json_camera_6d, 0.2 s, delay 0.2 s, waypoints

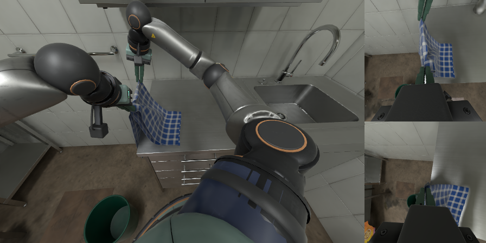R -186 -184 529, -29 46 84, 96 11 27, 4. L -170 -43 398, -6 12 99, 100 -6 7, 3. Head -48 48. Camera 1398, 0 -67 -74
{"right": {"position": [-0.186, -0.184, 0.529], "rotation": [-0.030, -0.881, 0.473, 0.957, 0.112, 0.269], "gripper": 0.004}, "left": {"position": [-0.170, -0.043, 0.398], "rotation": [-0.072, -0.990, 0.119, 0.996, -0.064, 0.067], "gripper": 0.003}, "head": [-0.839, 0.839]}

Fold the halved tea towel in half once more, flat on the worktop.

{"right": {"position": [-0.206, -0.206, 0.501], "rotation": [0.004, -0.897, 0.441, 0.938, 0.156, 0.309], "gripper": 0.007}, "left": {"position": [-0.190, -0.066, 0.369], "rotation": [-0.076, -0.991, 0.111, 0.995, -0.068, 0.069], "gripper": 0.000}, "head": [-0.839, 0.839]}
